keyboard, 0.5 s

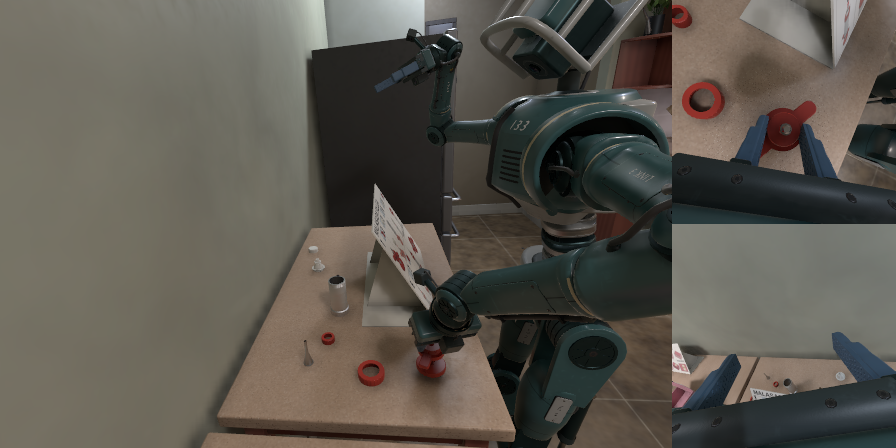R 143 -23 971, -89 34 -30, -26 17 95, 110. L 146 476 521, -8 86 50, 99 1 14, 38. Base. Camera 555, -4 36 93, 100 10 0

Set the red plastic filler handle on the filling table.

L> a1 f4 w1 x6
